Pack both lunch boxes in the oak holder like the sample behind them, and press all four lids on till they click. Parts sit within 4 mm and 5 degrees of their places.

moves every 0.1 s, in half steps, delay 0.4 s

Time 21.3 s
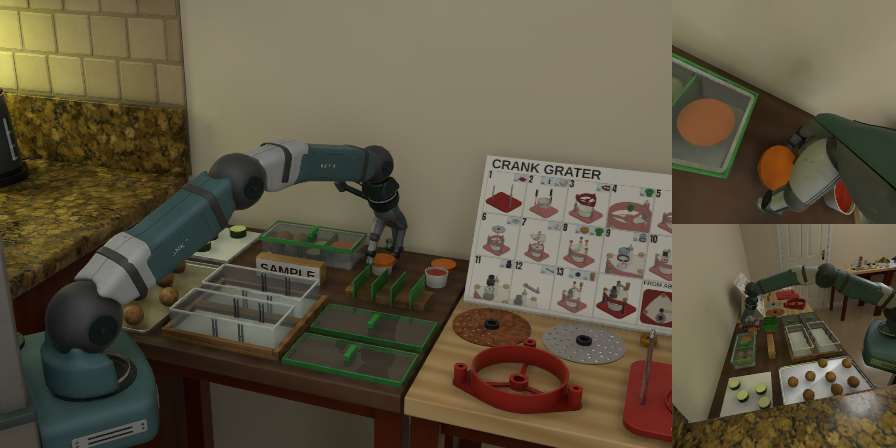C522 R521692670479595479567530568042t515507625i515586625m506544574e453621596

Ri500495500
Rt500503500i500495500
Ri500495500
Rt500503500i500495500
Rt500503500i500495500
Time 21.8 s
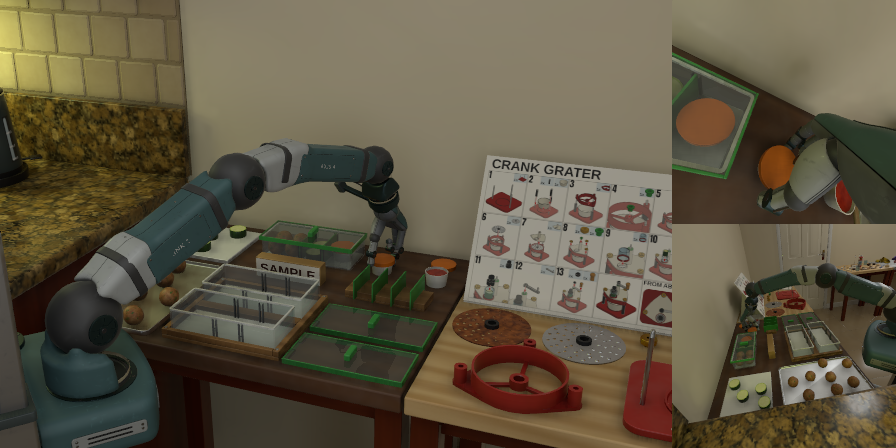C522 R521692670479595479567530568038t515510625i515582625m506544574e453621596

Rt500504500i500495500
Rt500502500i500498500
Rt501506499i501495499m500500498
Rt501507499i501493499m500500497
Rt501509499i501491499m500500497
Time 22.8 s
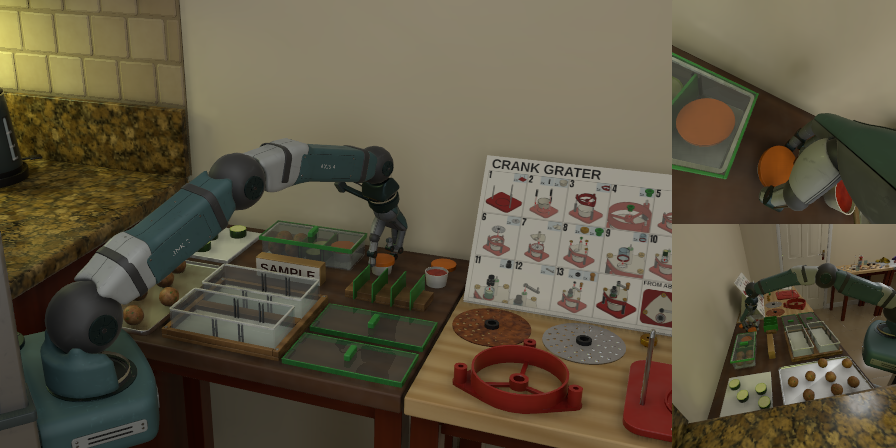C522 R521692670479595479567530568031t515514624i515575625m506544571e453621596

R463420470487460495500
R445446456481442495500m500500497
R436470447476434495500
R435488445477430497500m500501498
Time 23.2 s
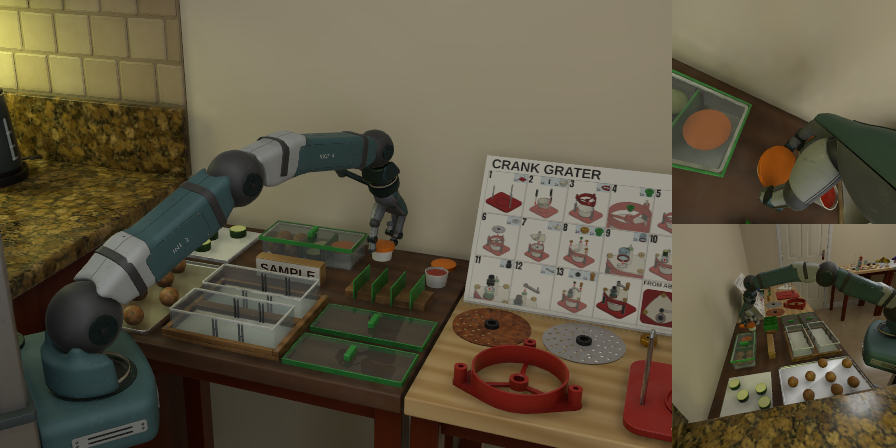C522 R520678670480595478566530569031t515514624i515575626m506544568e452617595

R433498444477428497500
R433500444478428499500
R434502441480428500500
R434502441480426500500
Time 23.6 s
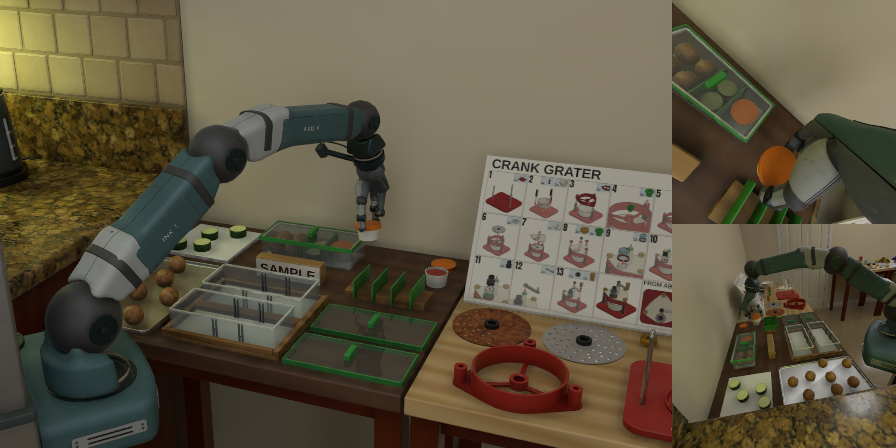C522 R510668660497592460534538586031t515514624i515575626m506544565e443602589

R431502440481426501500
R433502439482428503500
R435504438484428504500
R435506438484426504500
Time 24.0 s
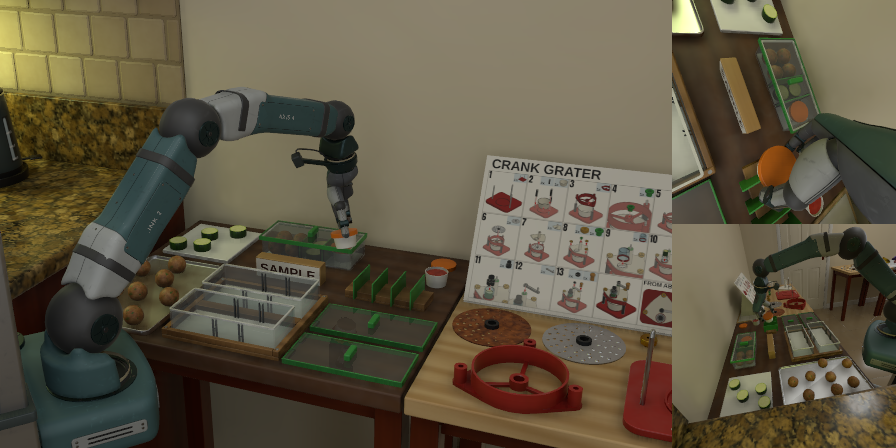C522 R497668647523585452489551585031t515514624i515575626m506545564e433590581

R438510439487428505500
R447520446490440507500
R462528462492456506500
R478526479495474504500
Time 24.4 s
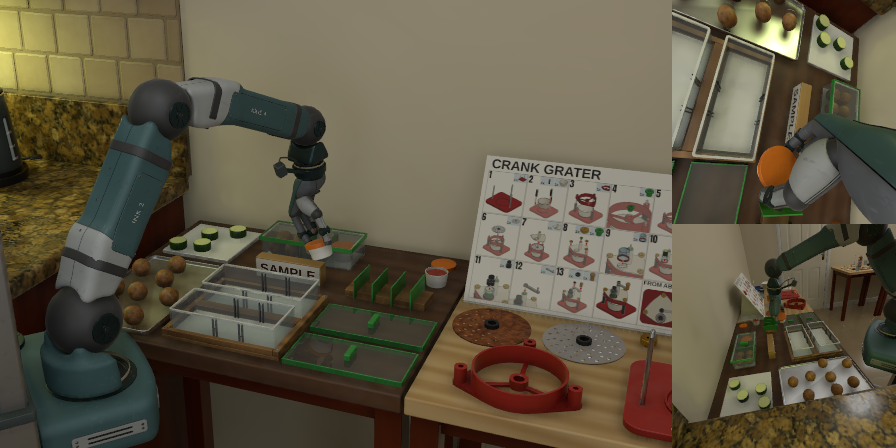C522 R484668635546580462448559561031t515514624i515575626m506545564e423581573

R492514492
hold
hold
R499520498498500501500
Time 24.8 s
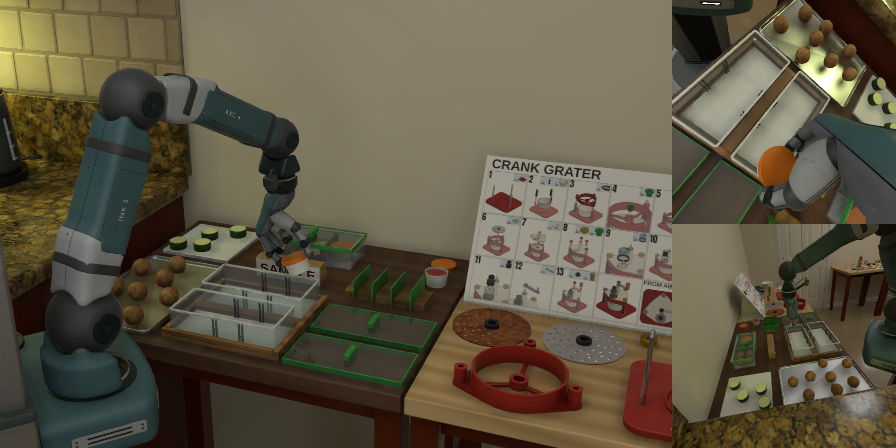C522 R475671626555580476428560534031t515514624i515575626m506545564e419578568

R497540499
R497550499500498500500
R497550499
R499544498
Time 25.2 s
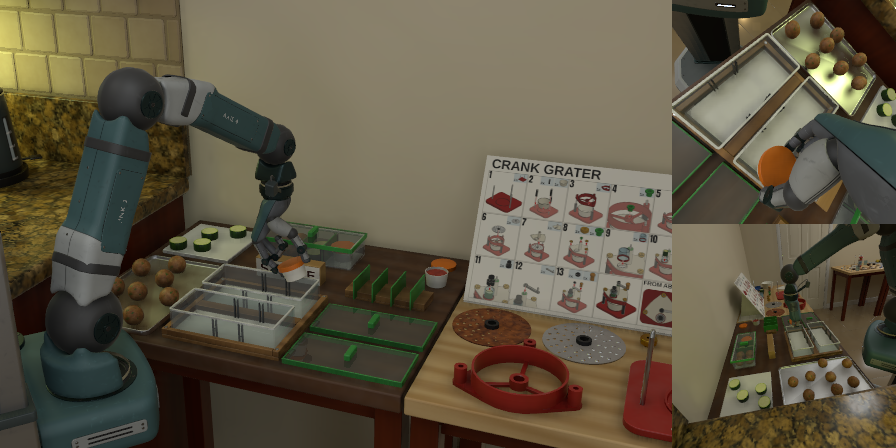C522 R474674625556580477426560530031t515514624i515575626m506545564e419578568

R499534498
R500518500
hold
R500500500
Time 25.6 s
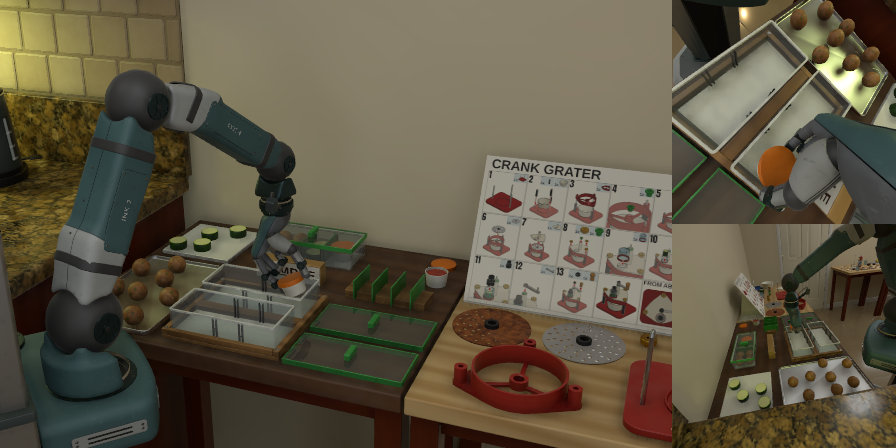C522 R473684625556580478426560529031t515514624i515575626m506545564e421580571

hold
Rt500506500i500494499m500500499
Rt500502500i500498500
Rt500499500i500501500m500500501
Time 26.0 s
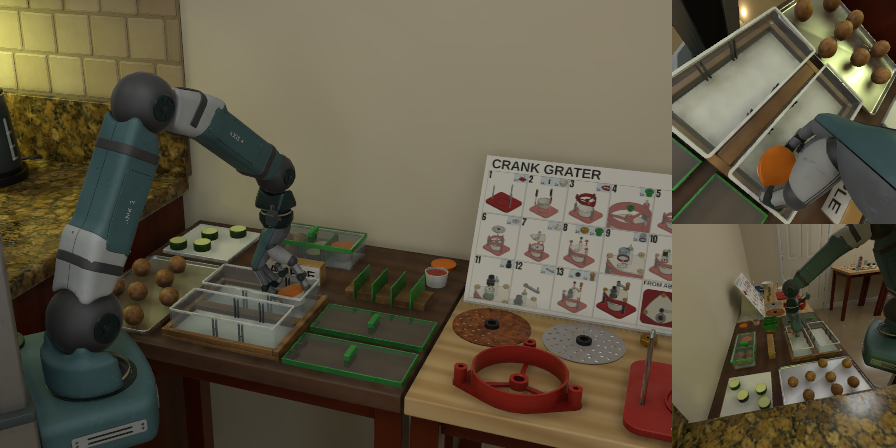C522 R473687625556580478426560529031t515514624i515575626m506545564e422581572

Rt500497500i500503500m500500501
Rt500495500i500505500
Rt500494500i500508500m500499504
Rt500499500i500506500m500499507
Rm500499507
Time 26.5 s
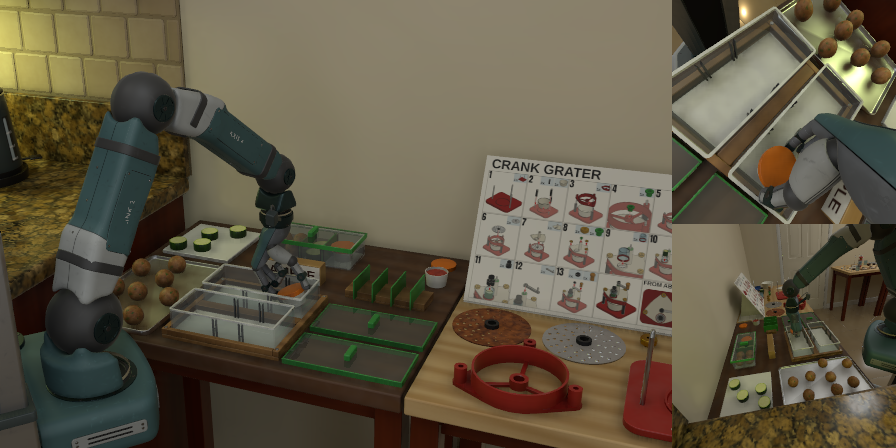C522 R473687625556580478426560529033t515512624i515577626m506545564e422581572

Rm500500506
hold
hold
R494486502m500500501
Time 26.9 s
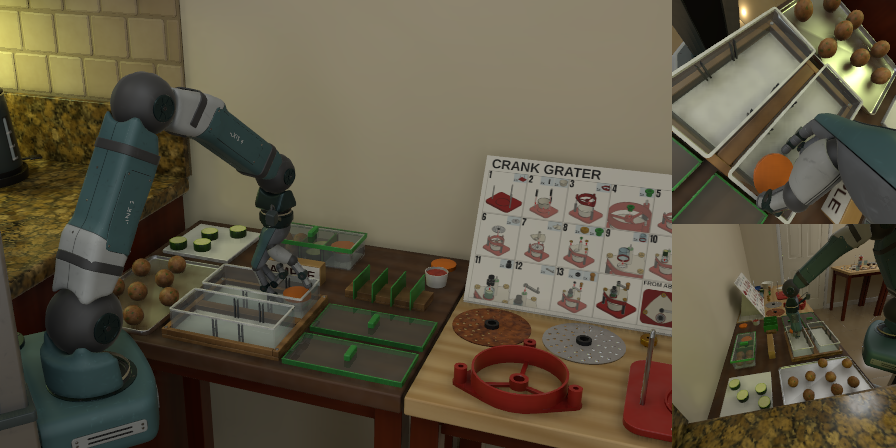C522 R473687625556580478426560529040t515508624i515583626m506544569e422581572

R491470504m500500501
R499454503
R513450499
R527466493
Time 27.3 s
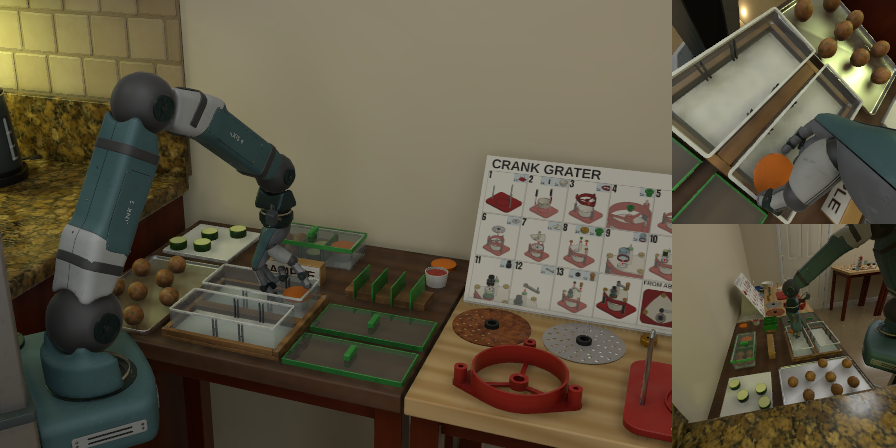C522 R473687625556580478426560529039t515510624i515583626m506544573e422581572

R537486484
R541498483
R536502483
R522508491
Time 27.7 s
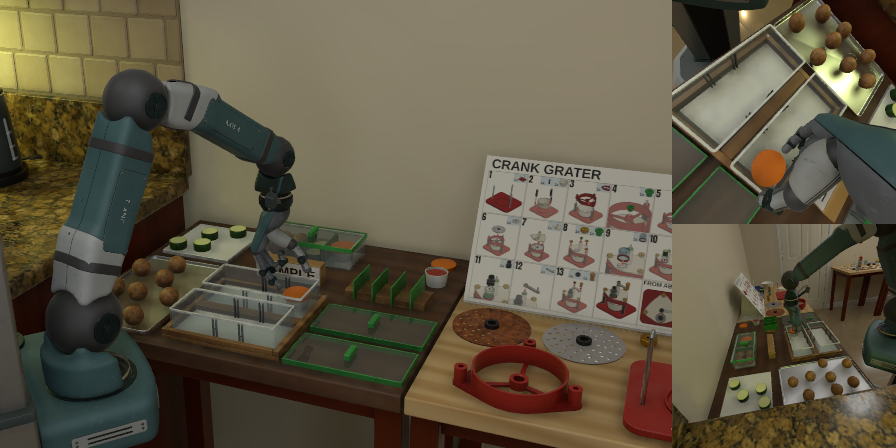C522 R474678625556580478426560529039t515510624i515584626m506544574e420579569

R507514497
R497510499
R494504496
R496502495i500501500
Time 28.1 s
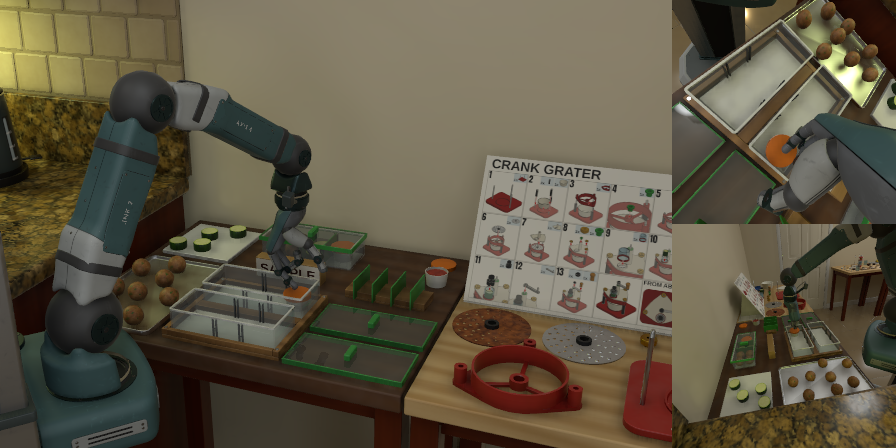C522 R482678622556580478426560529039t515510624i515584626m506544574e423580569

R496502495
Ri500502500
R497500499
R499490498i500503500
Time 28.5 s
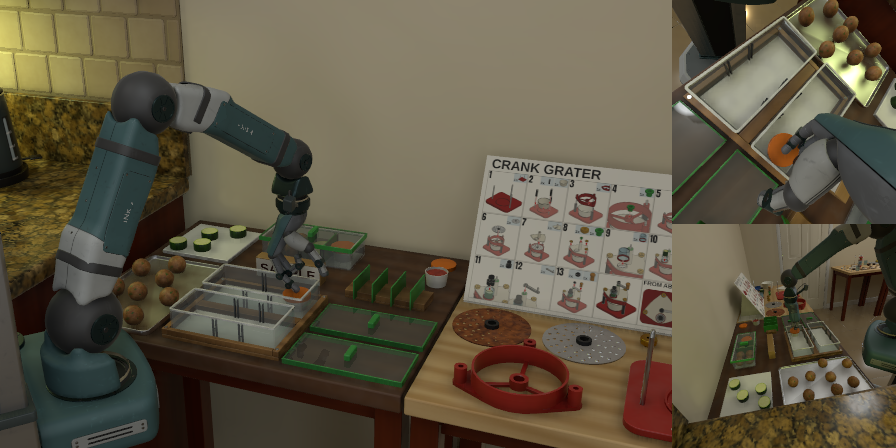C522 R482679621556580478426560530038t515510624i515582626m506544574e423580569

R500482500
R500486500
Ri500499500
Ri500499500
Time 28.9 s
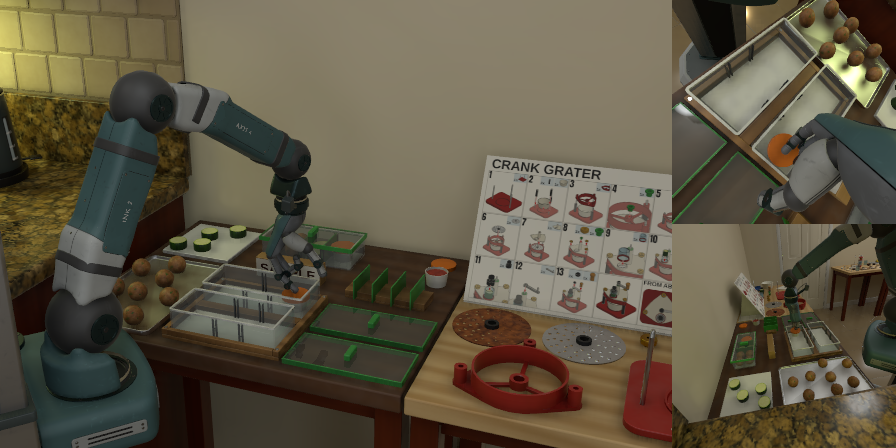C522 R481679621556580478426560529039t515510624i515583626m506544574e422579568

hold
R503496501500502500500t500497500i500503500
R509484507502508499500
R520474516505520496500
R541472530510540493500
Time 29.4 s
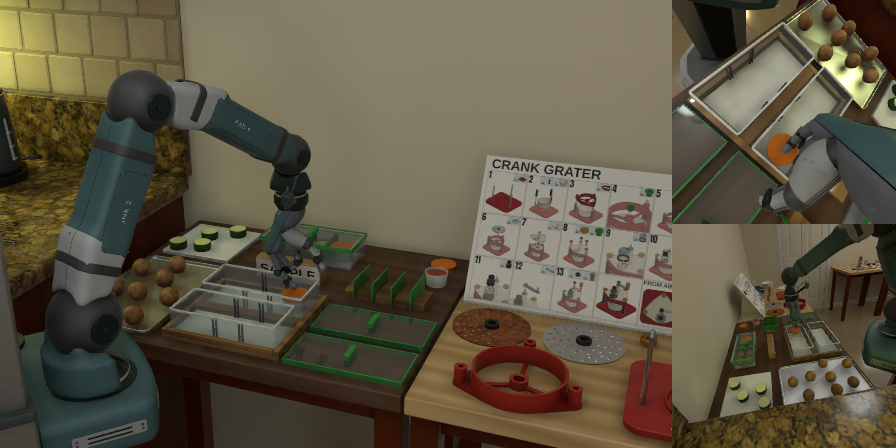C522 R481677621556580478426560529039t515510624i515584625m506544574e422579568

R560480544514558492500
R570490553516566491500
R570496553518568492500
R572498552521568493500
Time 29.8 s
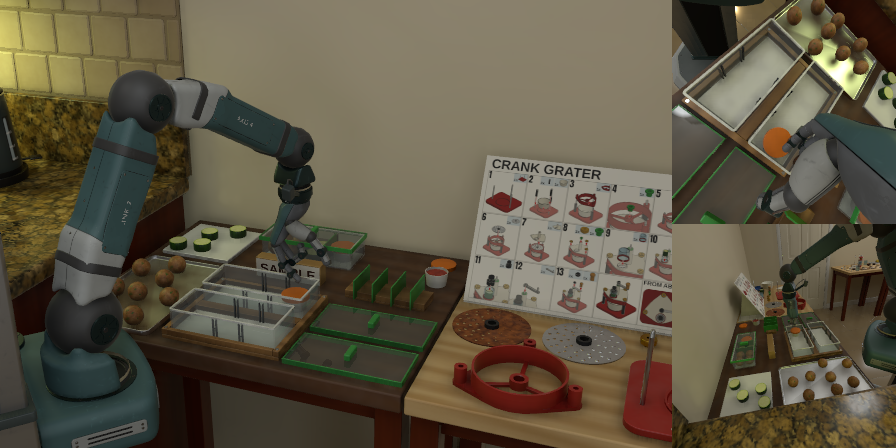C522 R484673623555579474431561538043t515507624i515587625m506544574e422579568

R575498553523568493500
R576498552526568494500
R574500551526568495500
R573500550529568496500
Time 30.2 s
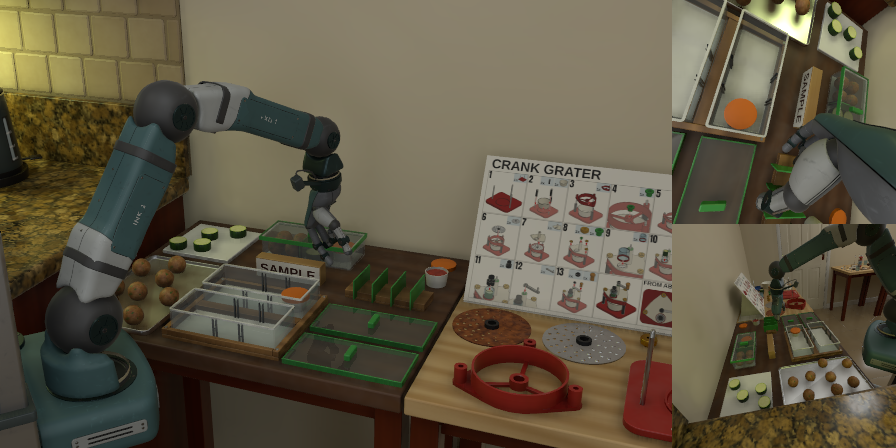C522 R498671633543581459461557572043t515507624i515587625m506544574e430584574

R575500549530568498500
R574498547530566500500
R574498547533564501500
R574498547535564500500
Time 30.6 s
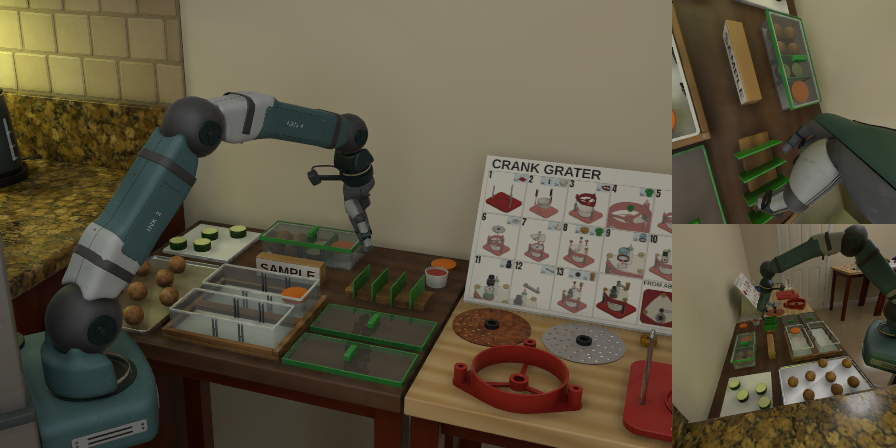C522 R513671644523587457504543590043t515507624i515587625m506544574e439592580

R574500547538564502500
R573500545539562505500
R572502543540560507500
R572508543542560506500
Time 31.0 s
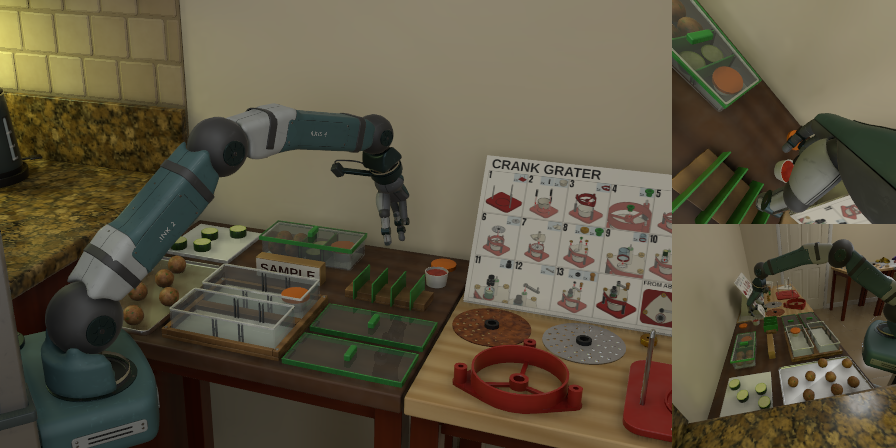C522 R529671656503597474552521583043t515507624i515587625m506544574e449605586

R571522544542558508500
R565546540540550507500
R553566532535542507500
R535568520523526503500
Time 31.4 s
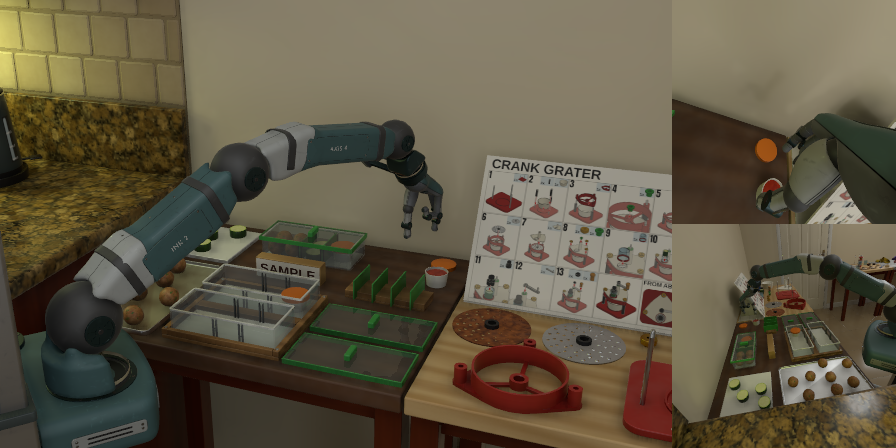C522 R542671665493600499580506559043t515507624i515587625m506544574e455614588

R516558508512512502500
R505534502
hold
R500500500
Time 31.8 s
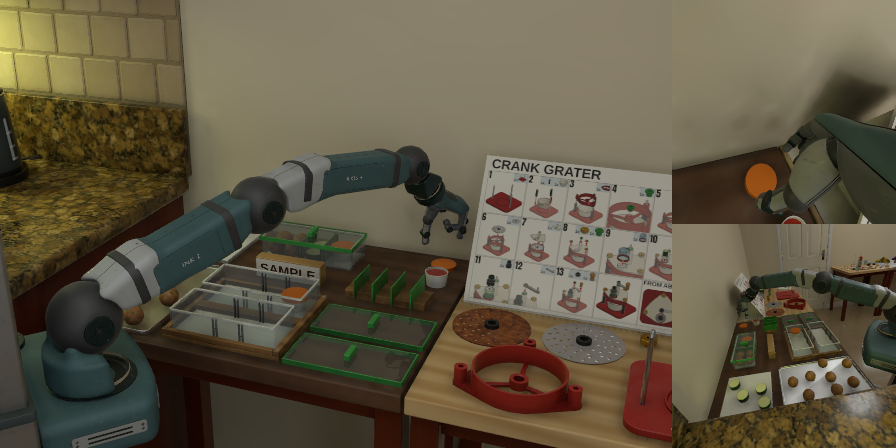C522 R554681674492596528596500530043t515507624i515587625m506544574e462630592

hold
R500504500
R499518503
R496534506
R498540505
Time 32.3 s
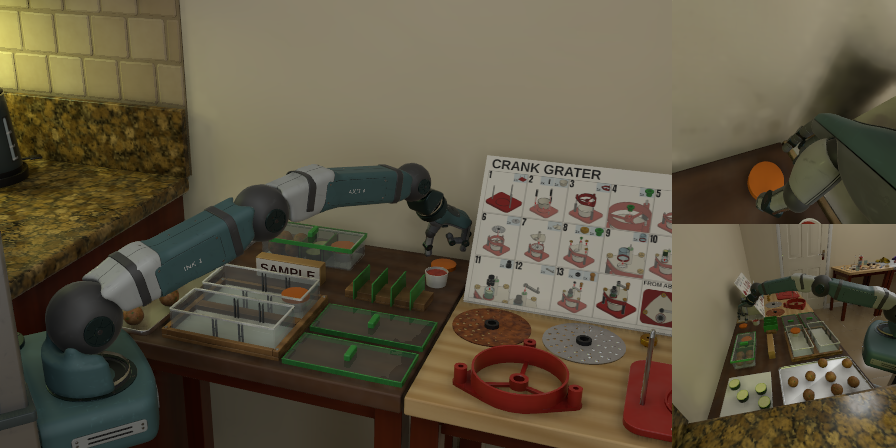C522 R555687674492595531596499527043t515507624i515587625m506544574e463634592

R499536503
R500522500
hold
hold
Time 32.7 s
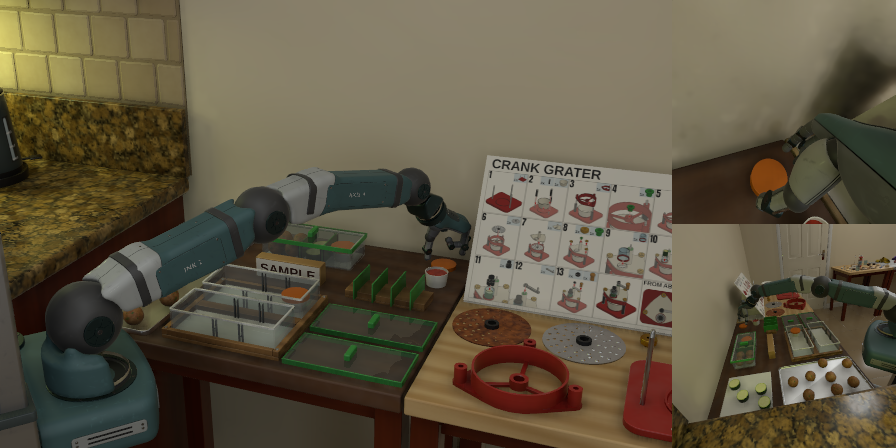C522 R555692675492595531596499527043t515507624i515587625m506544574e463636593

hold
Rt500505500i500495500
hold
hold
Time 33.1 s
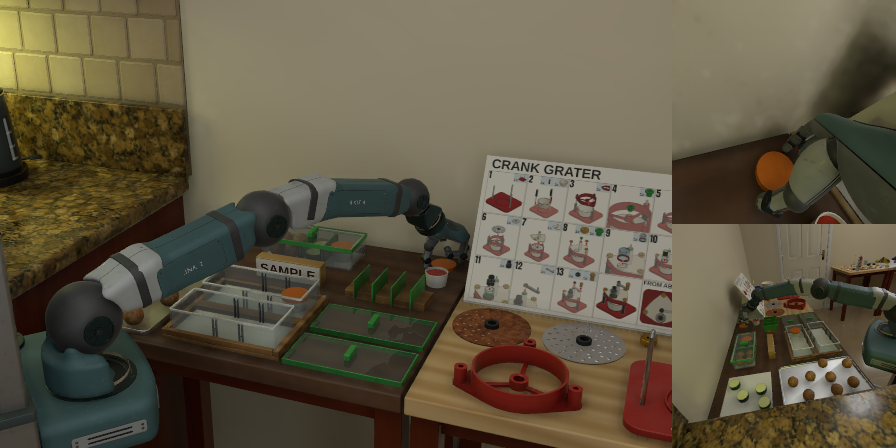C522 R555695675492595531596499527043t515507624i515587625m506544574e463637593

R502500499t500504500i500495500
Rt500504500i500495500
Rt500504500i500495500
Rt500504500i500495500
Rt500503500i501497500m500500499
Rm500500497
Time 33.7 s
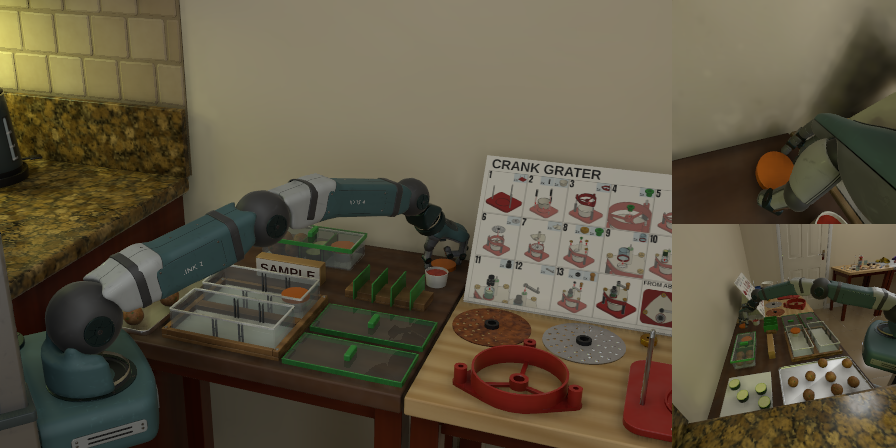C522 R555695675492595531596499527036t515511624i515580626m506544574e463637593

Rt500502500
Rt500504500i500496500m500500497
hold
hold
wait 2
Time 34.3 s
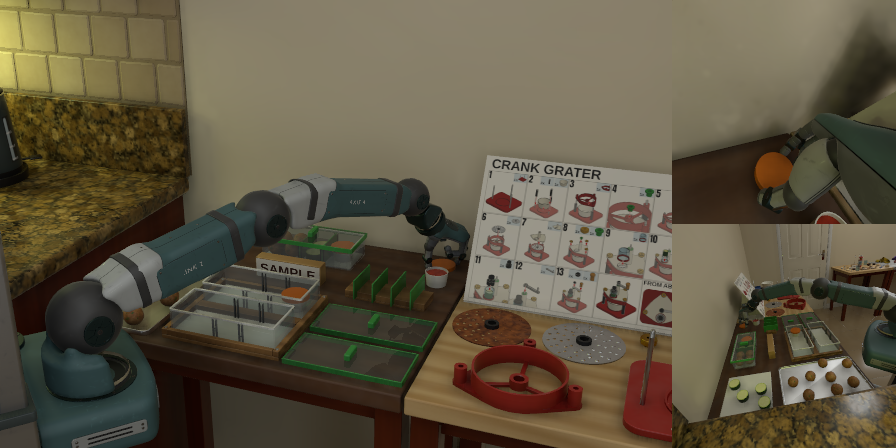C522 R555695675492595531596499527035t516511625i516578626m506544571e463637593

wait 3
R500494500
R500484500
R500462500
R499436498
R495428478500502500500
R487438445499504498500
R480460415499506498500
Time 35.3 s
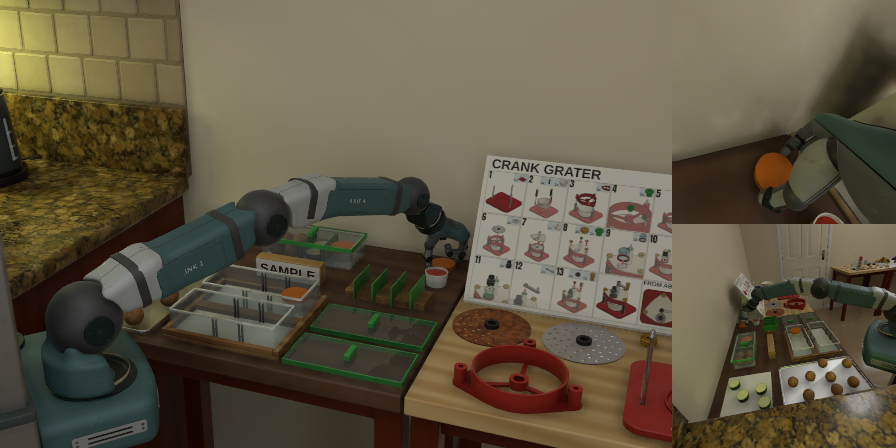C522 R555693675492595531596499527034t515511625i515578626m506544570e463635593

R476486402497506499500
R479510409497506499500
R484528437
R492530464498502501500
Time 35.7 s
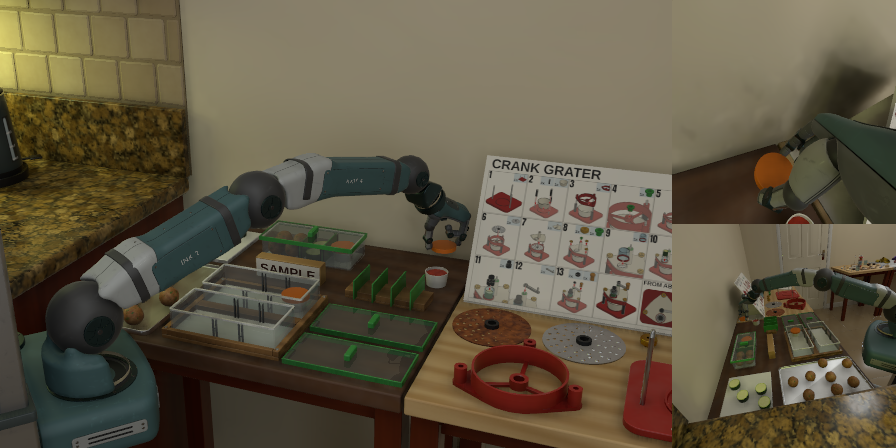C522 R553680668493595531597498525034t515511625i515578626m506544570e459616586

R496520486
hold
hold
hold
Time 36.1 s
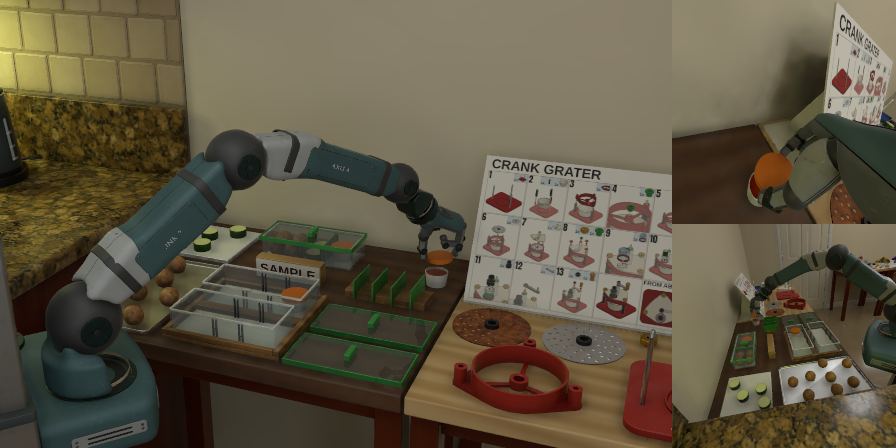C522 R549682652496595531598497522034t515511625i515578626m506544570e455605579

R501508508
R501514517
R500518520500498500500
R498518512
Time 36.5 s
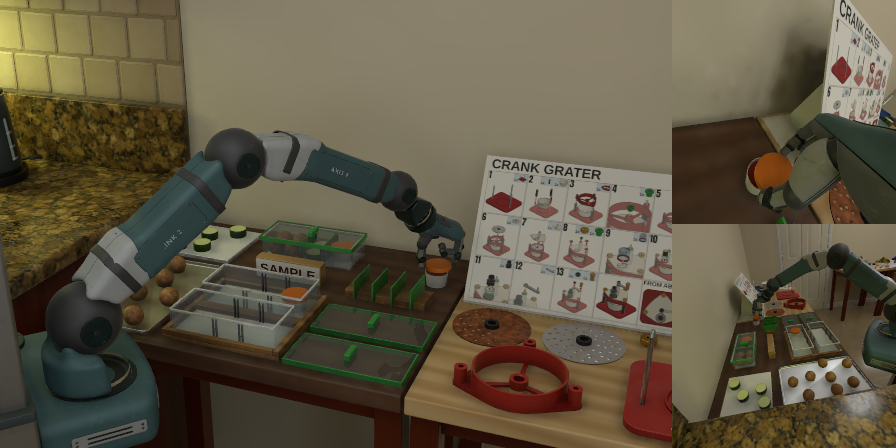C522 R549684651495595530598498522034t515511625i515578626m506544570e455605579

R500516504
R501514502
R500510500
R500504500
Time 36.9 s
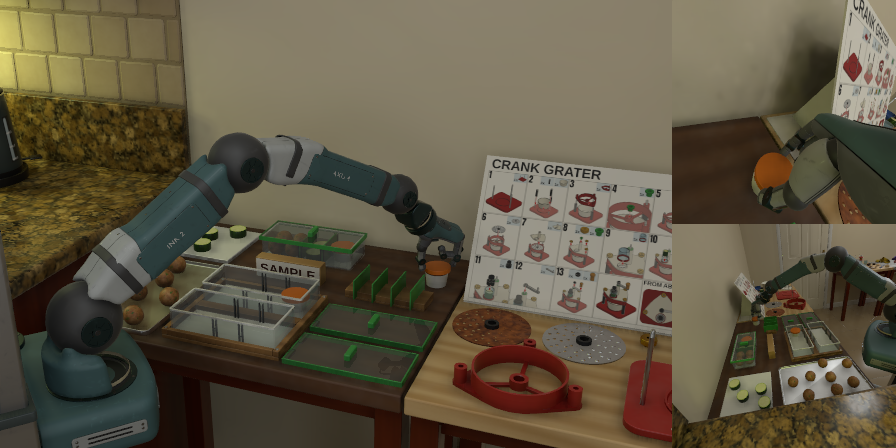C522 R549687654495595530597498523034t515511625i515578626m506544570e456607581

hold
hold
hold
Rt500503500i500497500m500500499
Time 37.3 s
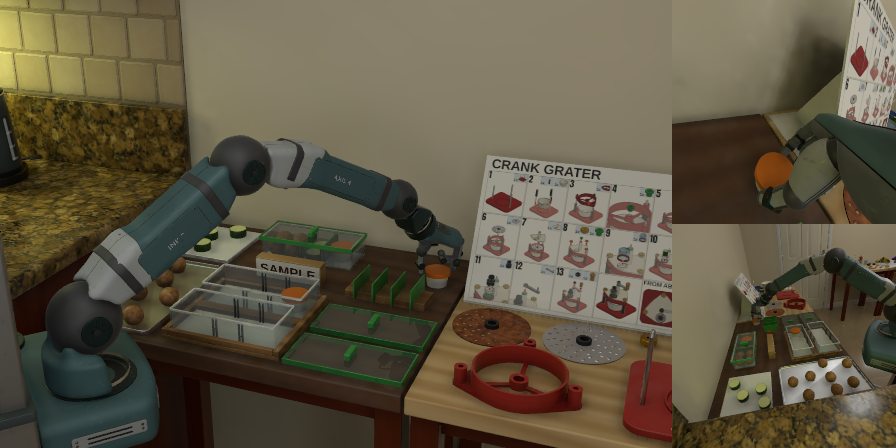C522 R549689654495595530597498523034t515511625i515578626m506544570e457609582

Rt500501500i500499500
Rt500499500i500501500m500500501
Rt500497500i500503500m500500501
Rt500495500i500505500
Rt500493500i500509500m500500502
Rt500498500i500506500m500500503
Rt500501500
Rm500500502
hold
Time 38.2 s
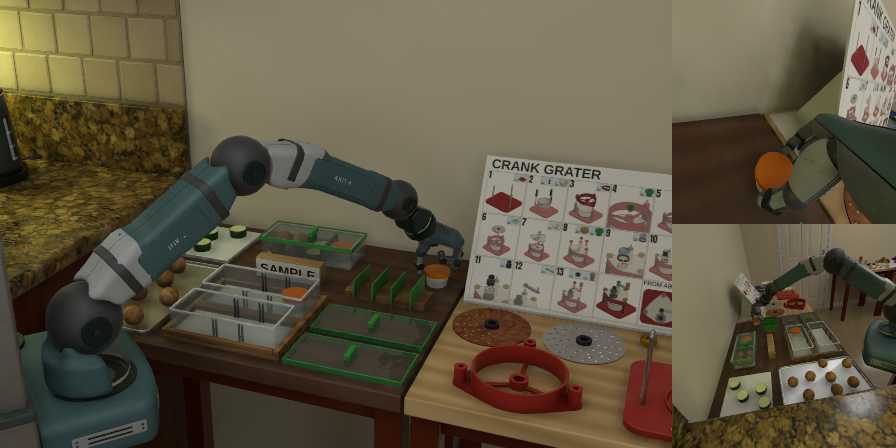C522 R549689654495595530597498523040t515508625i515582626m506544570e457609582

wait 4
R500496500
R507484501
R516470502501502497500
R535474507504502494500
R548488510507504491500
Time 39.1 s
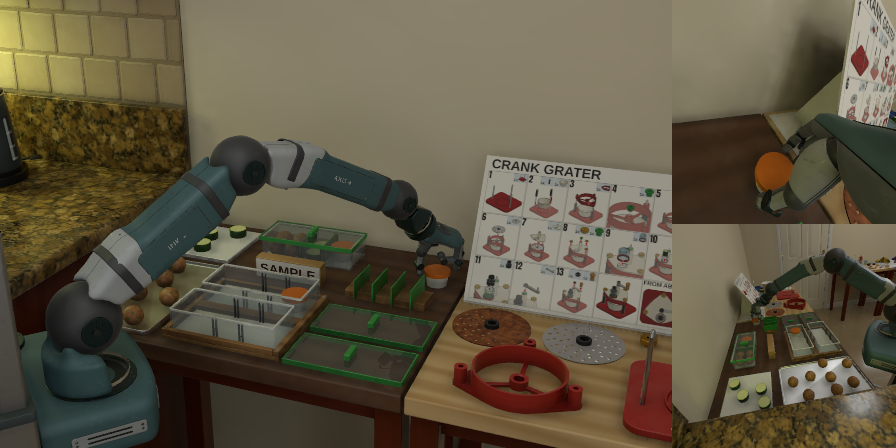C522 R549689654495595530597498523043t515507625i515587626m506544574e457609582

R536512509
R516526502503502497500
R504530500
R500536500500500500500m500500501
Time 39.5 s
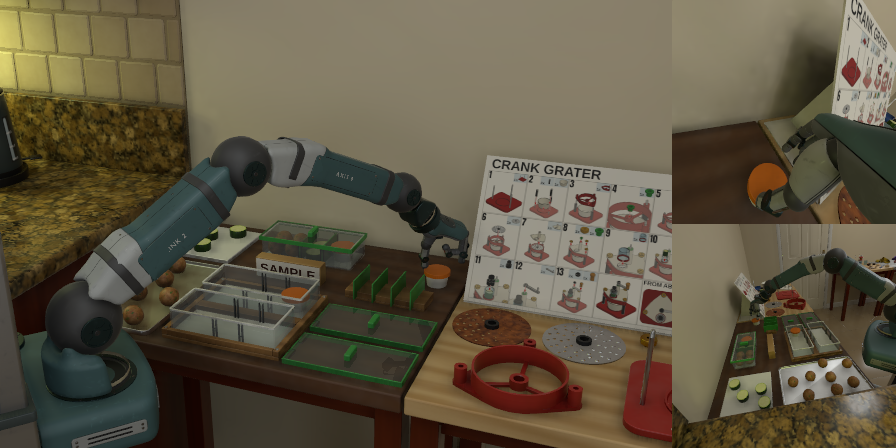C522 R554684655498595532598495522043t515507625i515587626m506544574e459612582

R501536502t498501500i500500499
R500536500
Rt498501500
hold
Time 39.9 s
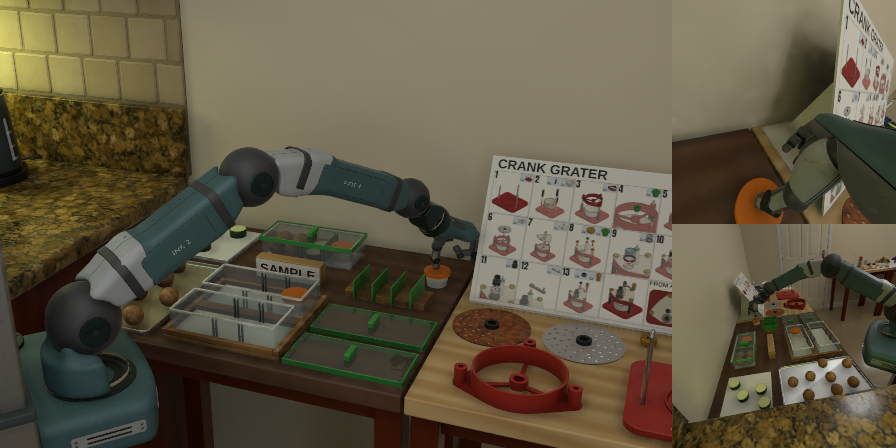C522 R558686656501594534598492520044t517506624i515587626m506544574e460615583

hold
hold
R506516498
R504500498498498496500
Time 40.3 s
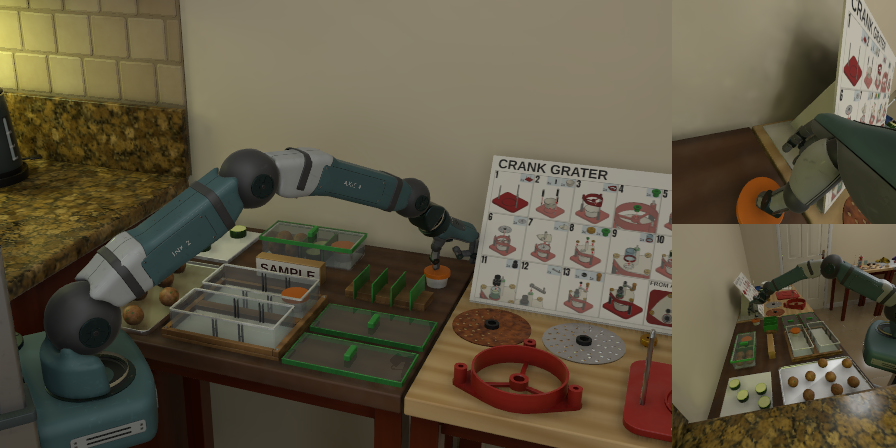C522 R557687656499594534598493520042t515508624i515587625m506544575e460615583

R495492498484484498500t500499501
R483490496468470502500
R475494497458460504500
R472506501457456507500t501500500
R473514503464460508500
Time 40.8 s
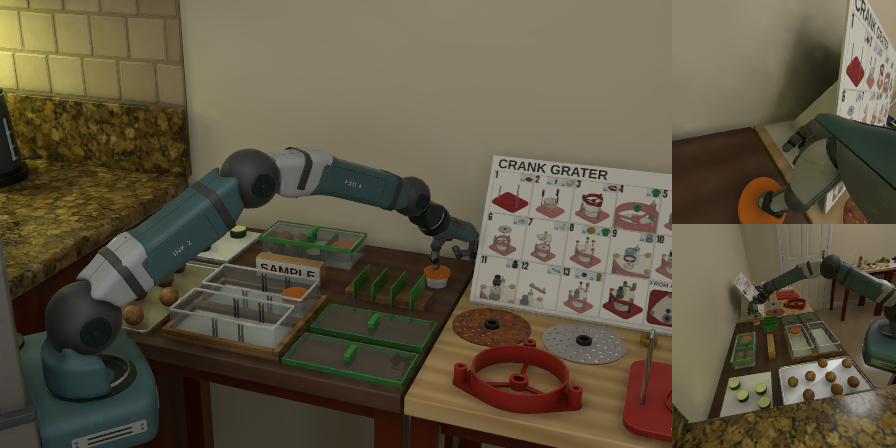C522 R557686657499595533598494521042t514508624i515587625m506544575e460615583

R478522500473468507500
R486526497484480504500
R490526498
R495518498
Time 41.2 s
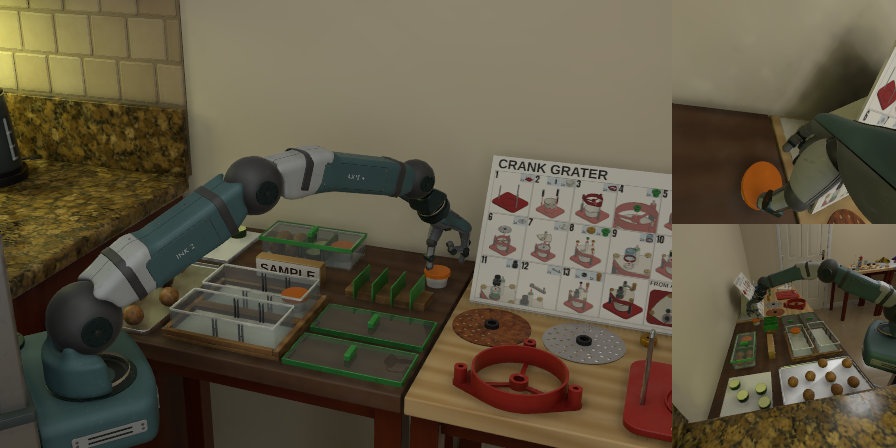C522 R552686656490599505588506547042t514507625i515587625m506544575e462620586

hold
hold
hold
Rt500503500i500494500
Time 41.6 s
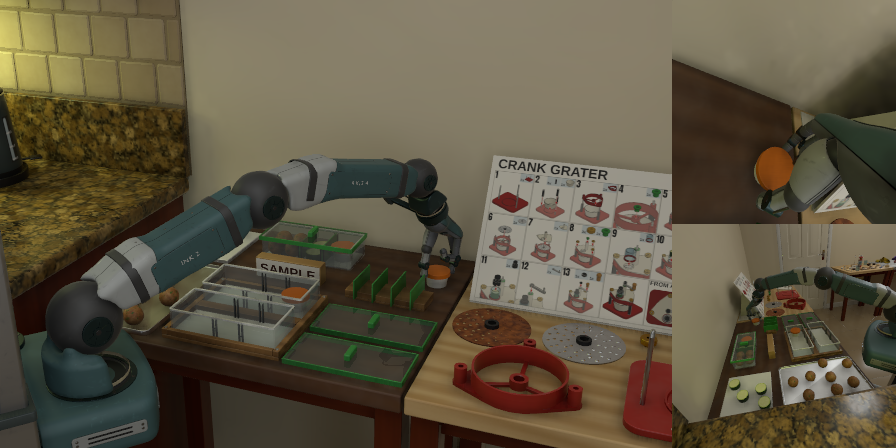C522 R549691655487599490580516558042t515508625i515587625m506544575e463626588

hold
Rt500503500i500494500
Rt500503500i500495500
Rt500503500i500495500
Rt500503500i500495500
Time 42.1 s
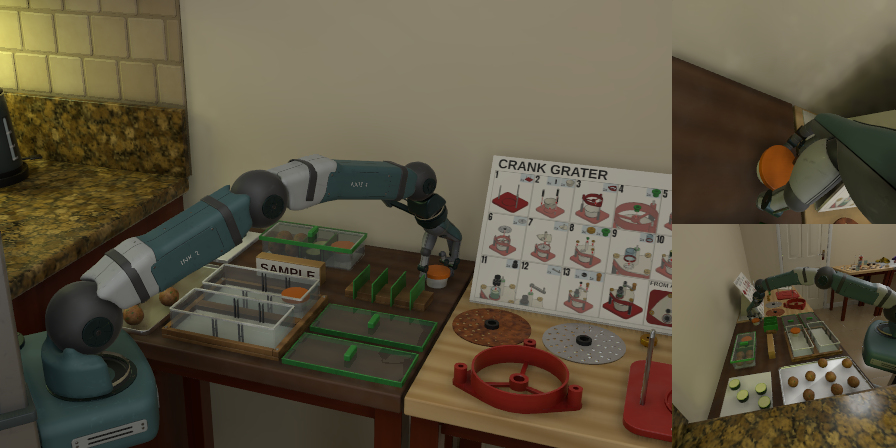C522 R548692654487599490580516558040t515509625i515584625m506544575e463626588

Rt500503500i500495500
Rt500499500i500500501
Rt500504500i500497500m500500498
Rt501508499i501493499m500500497
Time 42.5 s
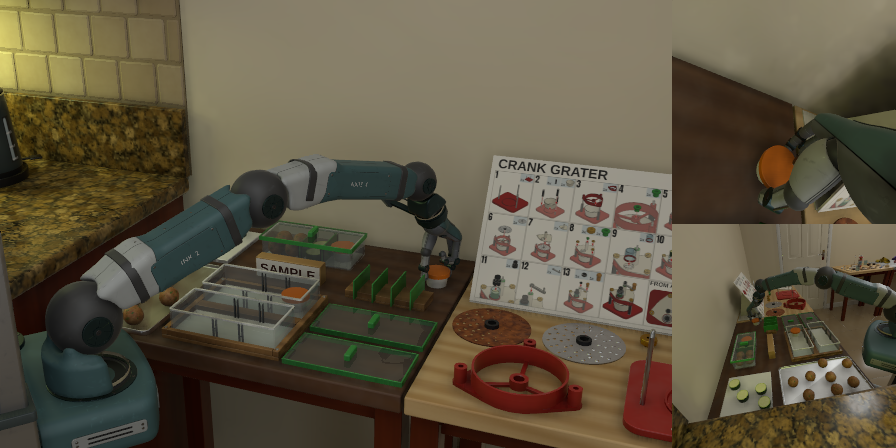C522 R548692654487599490580516558033t515512625i515577625m506544575e463626588

R500496500m500500497
R500480500t501509499i501491499m500500497
R500460500m500500497
R497434499m500500497
